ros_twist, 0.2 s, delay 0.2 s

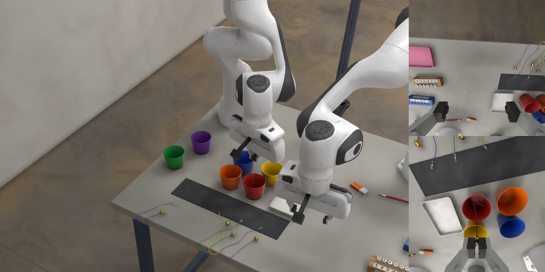R 418 -115 1010, 0 0 -100, -26 -97 1, 4. L 636 149 1076, 0 0 -100, 0 -100 0, 80. Camera 1726 478 2197, -68 -41 -61, -49 87 -3

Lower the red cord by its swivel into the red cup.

right_twist: {linear: {x: -0.003, y: 0.000, z: -0.204}, angular: {x: 0.00, y: 0.00, z: 0.00}}
right_gripper: {position: 0.000}
left_twist: {linear: {x: 0.000, y: 0.001, z: 0.000}, angular: {x: 0.00, y: 0.00, z: 0.00}}
left_gripper: {position: 0.080}
